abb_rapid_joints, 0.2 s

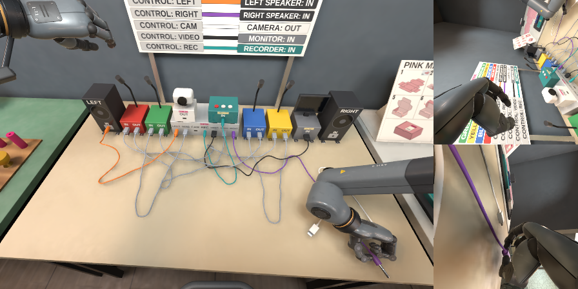R joints 69 76 -116 112 -111 105 -50, 225 -414 13, -68 -24 -70, 12 -97 21, 0, tips 17 35 107, 25 60 108, 6 44 67, -13 40 59. L joints 61 108 -60 110 -23 27 76, 591 264 407, 75 -5 -66, -19 94 -28, 11, tips 16 -27 124, 25 -65 125, 6 -44 75, -13 -40 66. Torso joints 631. Base. Head 0 50. Camera 127 0 601, 64 0 -77, 0 -100 0
T_ROB_R: MoveAbsJ [69.4,75.7,-116.2,111.6,-110.7,104.9,-49.8], vmax, fine, tool0;
T_ROB_R: g_MoveTo 0.4;
T_ROB_R: Set_thumb [17.3,35.0,106.9];
T_ROB_R: Set_index [25.2,60.3,108.4];
T_ROB_R: Set_middle [5.6,43.6,67.1];
T_ROB_R: Set_ring [-13.3,40.4,59.3];
T_ROB_L: MoveAbsJ [61.0,107.9,-60.2,109.7,-22.6,26.8,76.3], vmax, fine, tool0;
T_ROB_L: g_MoveTo 11.0;
T_ROB_L: Set_thumb [16.4,-27.1,123.6];
T_ROB_L: Set_index [25.2,-65.1,124.6];
T_ROB_L: Set_middle [5.6,-44.0,74.7];
T_ROB_L: Set_ring [-13.1,-40.0,66.3];
Set_torso [630.6];
Set_base [0.0,0.0,0.0];
Set_head [0.0,50.1];

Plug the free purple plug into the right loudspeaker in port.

T_ROB_R: g_MoveTo 0.0;
T_ROB_R: Set_thumb [17.3,36.4,106.4];
T_ROB_R: Set_index [25.2,58.1,107.2];
T_ROB_R: Set_middle [5.6,44.6,66.1];
T_ROB_R: Set_ring [-13.3,41.4,59.0];
T_ROB_L: MoveAbsJ [61.0,108.0,-60.2,109.8,-22.5,26.7,76.2], vmax, fine, tool0;
T_ROB_L: Set_thumb [16.5,-27.0,123.6];
T_ROB_L: Set_index [25.5,-64.7,124.5];
T_ROB_L: Set_middle [5.6,-43.4,74.1];
T_ROB_L: Set_ring [-13.2,-40.0,66.4];
